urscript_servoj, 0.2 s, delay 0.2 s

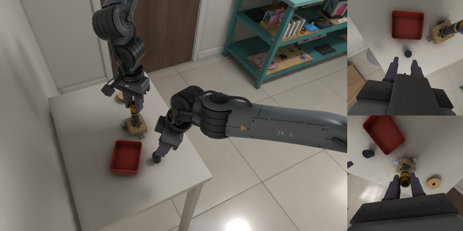R joints 56 3 -99 67 -66 -27 -86, 394 22 126, 0 1 -100, 83 -56 -1, 29. L joints -18 25 -26 107 -17 -62 35, 315 173 107, 27 -8 -96, -29 -96 0, 36. Torso joints 674. Base. Camera 365 566 726, -12 -63 -77, -99 12 6
servoj([0.9747, 0.0543, -1.7241, 1.1638, -1.1448, -0.4637, -1.4962]) # right
rq_move(176) # right
servoj([-0.3138, 0.4397, -0.4527, 1.8610, -0.3053, -1.0801, 0.6068]) # left
rq_move(157) # left
set_torso([0.674])
set_base([0.000, 0.000, 0.0000])

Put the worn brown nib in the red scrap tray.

servoj([1.1012, 0.0173, -1.9338, 1.2135, -1.0609, -0.3116, -2.1947]) # right
rq_move(255) # right
servoj([-0.3142, 0.4397, -0.4540, 1.8602, -0.3041, -1.0793, 0.6066]) # left
set_base([0.000, 0.000, -0.0001])
